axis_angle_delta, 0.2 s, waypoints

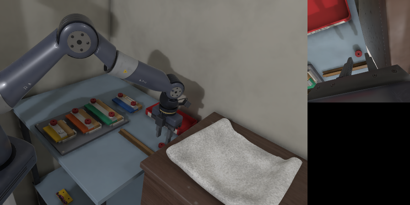R 330 -523 55, 0 0 -100, -55 -84 0, 38. Camera -380 -543 652, 84 9 -53, 17 -98 10

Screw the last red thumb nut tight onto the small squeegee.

position: 0.0 0.0 -1.4
